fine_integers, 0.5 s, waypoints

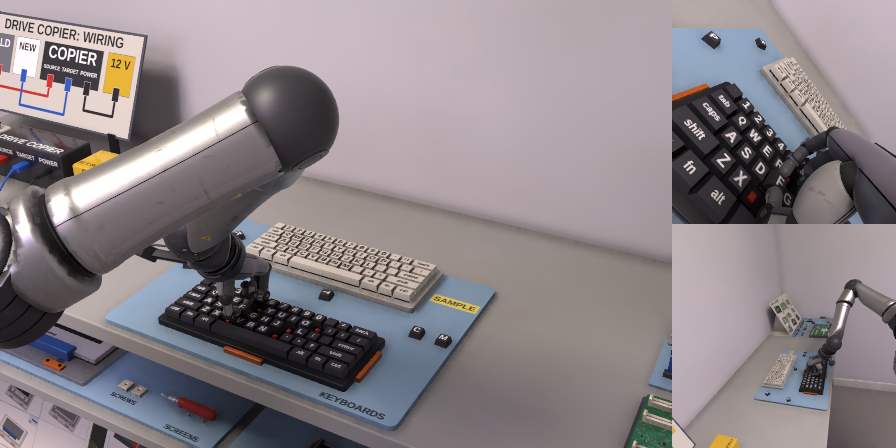R 437 -130 30, -1 0 -100, 100 -1 -1, 7, tips 15 24 91, 15 51 92, 5 37 53, -8 36 47. Base. Camera -289 -711 671, 75 45 -48, 50 -87 -2
43744,-12998,2983,-22306,-22030,154,725,1454,2412,9069,1515,5062,9162,542,3732,5313,-819,3563,4659,0,0,0

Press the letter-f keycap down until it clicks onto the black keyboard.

42457,-13143,3913,-22013,-21732,744,1395,1454,2067,9088,1422,5767,9168,542,3732,5813,-816,3333,5327,-6,13,4
